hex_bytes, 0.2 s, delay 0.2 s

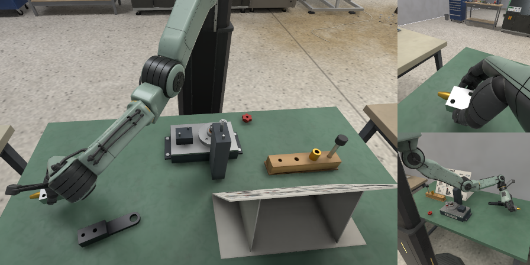R -416 593 316, -49 86 -15, -29 0 96, 44, tips 18 24 148, 30 87 150, 8 88 149, -13 51 67. Base. Camera 677, 1 73 68, 100 -2 0

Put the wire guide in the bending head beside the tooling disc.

87B7FA731800800800BF5800800800800800800800800800800800800800800800
